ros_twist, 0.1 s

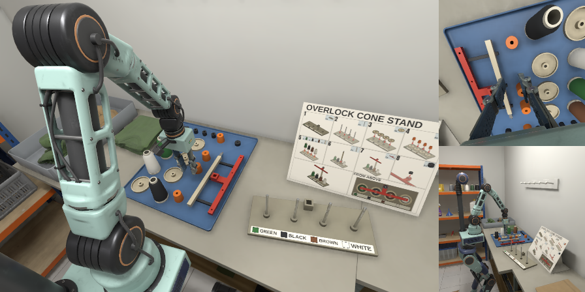R 411 34 107, 4 -1 -100, 11 99 -1, 33. Base. Camera -94 -318 757, 67 29 -68, 29 -95 -11

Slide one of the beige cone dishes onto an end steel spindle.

twist: {linear: {x: 0.058, y: 0.214, z: -0.078}, angular: {x: -0.01, y: 0.09, z: 0.24}}
gripper: {position: 0.033}
cmd_vel: {linear: {x: 0.000, y: 0.000}, angular: {z: 0.00}}
